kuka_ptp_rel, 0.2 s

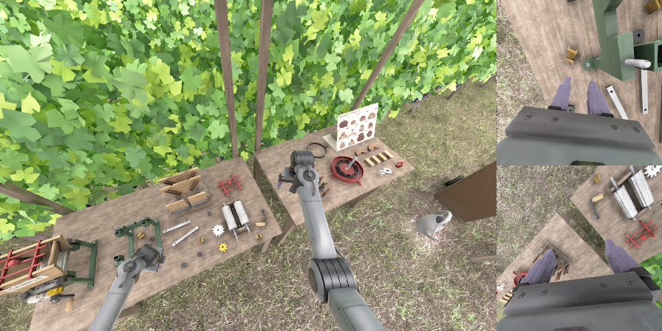R joints 39 -7 -9 63 2 -102 9, 628 -132 371, 0 0 -100, 0 100 0, 94. L joints -18 21 11 79 -27 -61 -65, 264 476 81, -2 19 -98, 99 10 0, 33. Torso joints 786. Base. Head 8 54. Camera 232 10 1059, 58 8 -81, 14 -99 0

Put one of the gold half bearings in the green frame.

R: PTP_REL {A1 0.00, A2 0.00, A3 0.00, A4 0.08, A5 0.00, A6 -0.09, A7 0.00}
L: PTP_REL {A1 -2.10, A2 3.83, A3 -3.75, A4 -4.14, A5 2.66, A6 8.22, A7 -6.76}
